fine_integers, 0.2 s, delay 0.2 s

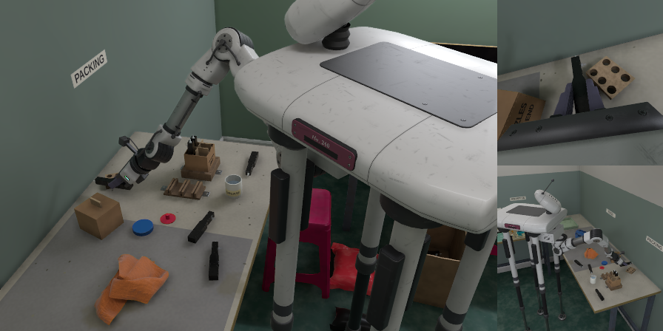R 765 299 51, 60 47 -64, 62 -78 0, 24. Base. Camera -415 649 915, 66 -49 -57, -60 -80 -2
76510,29905,5098,-24768,-8658,-11531,2377,0,0,0

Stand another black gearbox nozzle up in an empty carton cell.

76987,27798,6213,-26912,-4689,-12540,0,-9,-19,2
